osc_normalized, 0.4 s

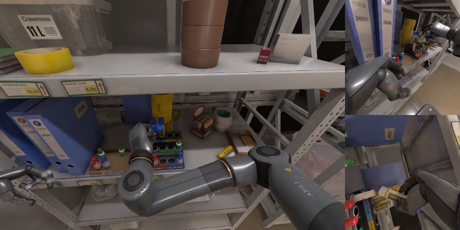R 491 111 1192, 83 -26 -49, 55 56 62, 20, tips 16 25 124, 25 61 125, 6 62 124, -14 42 56. L 305 428 1104, -22 -67 -71, -95 31 0, 35, tips 17 -21 124, 26 -72 125, 6 -73 125, -13 -40 66. Base. Camera 138 5 1535, 81 4 -58, 5 -100 0

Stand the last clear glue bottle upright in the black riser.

[0.208, 0.221, 0.066, -0.420, 0.090, -0.063, 0.88, 0.000, 0.000, 0.000, 0.000, 0.000, 0.000, 0.000, 0.000, 0.000, 0.000, 0.000, 0.000, 0.002, -0.002, -0.002, 0.000, 0.000, 0.000, 0.27, 0.000, 0.000, 0.000, 0.000, 0.000, 0.000, 0.000, 0.000, 0.000, 0.000, 0.000, 0.000, 0.000, 0.000, 0.000]
